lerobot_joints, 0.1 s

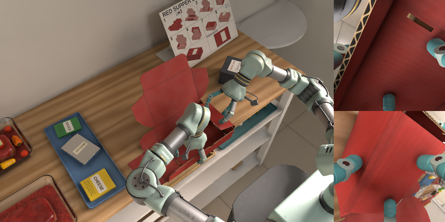R joints 73 39 -51 99 -111 105 116, 507 -101 95, 1 63 -78, 1 78 63, 75, tips 0 -45 147, 39 23 146, -39 24 147. L joints 87 22 -80 103 -135 123 97, 470 59 16, 2 -1 -100, 52 86 1, 90, tips 0 58 146, 38 -22 146, -50 -29 146. Torso joints 275. Base. Camera 29 513 1058, 50 -38 -78, -62 -79 -1
{"right_j1.pos": 72.6, "right_j2.pos": 38.6, "right_j3.pos": -50.9, "right_j4.pos": 98.9, "right_j5.pos": -111.3, "right_j6.pos": 104.5, "right_j7.pos": 115.8, "right_grip.pos": 53, "right_thumb_x.pos": 0.0, "right_thumb_y.pos": -45.1, "right_thumb_z.pos": 146.5, "right_index_x.pos": 39.0, "right_index_y.pos": 22.6, "right_index_z.pos": 146.3, "right_middle_x.pos": -39.2, "right_middle_y.pos": 23.7, "right_middle_z.pos": 146.5, "left_j1.pos": 86.9, "left_j2.pos": 22.2, "left_j3.pos": -79.6, "left_j4.pos": 103.2, "left_j5.pos": -134.5, "left_j6.pos": 122.8, "left_j7.pos": 96.9, "left_grip.pos": 64, "left_thumb_x.pos": 0.0, "left_thumb_y.pos": 57.9, "left_thumb_z.pos": 146.3, "left_index_x.pos": 38.1, "left_index_y.pos": -22.1, "left_index_z.pos": 146.0, "left_middle_x.pos": -49.7, "left_middle_y.pos": -29.3, "left_middle_z.pos": 145.7, "t1.pos": 274.9, "forward.pos": 0.0, "left.pos": 0.0, "turn_left.pos": 0.0}

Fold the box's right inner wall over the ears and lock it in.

{"right_j1.pos": 72.7, "right_j2.pos": 38.4, "right_j3.pos": -51.0, "right_j4.pos": 98.5, "right_j5.pos": -111.3, "right_j6.pos": 104.6, "right_j7.pos": 115.7, "right_grip.pos": 51, "right_thumb_x.pos": 0.0, "right_thumb_y.pos": -44.3, "right_thumb_z.pos": 146.5, "right_index_x.pos": 39.2, "right_index_y.pos": 22.9, "right_index_z.pos": 146.3, "right_middle_x.pos": -38.2, "right_middle_y.pos": 20.7, "right_middle_z.pos": 146.0, "left_j1.pos": 86.3, "left_j2.pos": 21.8, "left_j3.pos": -80.5, "left_j4.pos": 101.8, "left_j5.pos": -134.3, "left_j6.pos": 122.7, "left_j7.pos": 96.1, "left_grip.pos": 68, "left_thumb_x.pos": 0.0, "left_thumb_y.pos": 61.9, "left_thumb_z.pos": 146.3, "left_index_x.pos": 40.6, "left_index_y.pos": -23.6, "left_index_z.pos": 146.0, "left_middle_x.pos": -53.7, "left_middle_y.pos": -30.8, "left_middle_z.pos": 145.6, "t1.pos": 274.5, "forward.pos": 0.0, "left.pos": 0.0, "turn_left.pos": 0.0}
